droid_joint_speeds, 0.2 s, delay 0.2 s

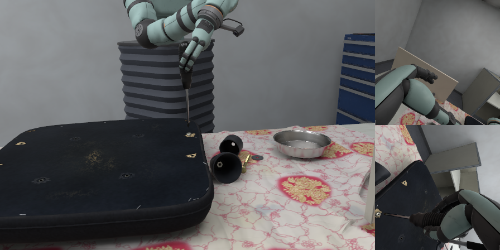R joints 34 21 5 80 25 -144 90, 468 -456 256, -44 -24 -86, 46 -89 1, 26, tips 14 20 104, 18 58 105, 3 58 105. L joints 65 50 -35 86 -91 50 -137, 575 73 577, -12 -95 -30, -99 12 2, 81, tips 13 10 103, 18 -89 104, 3 -89 105. Torso joints 374. Camera 983 -1083 354, -61 73 -29, 77 63 -4

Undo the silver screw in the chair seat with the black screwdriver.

[0.02, 0.00, 0.02, -0.14, 0.04, 0.06, -0.04, 0.86, 0.000, 0.000, 0.000, 0.000, 0.000, 0.000, 0.000, 0.000, 0.000, 0.00, 0.00, 0.00, 0.00, 0.00, 0.00, 0.01, 0.00, 0.000, 0.000, 0.000, 0.000, 0.000, 0.000, 0.000, 0.000, 0.000, 0.000]
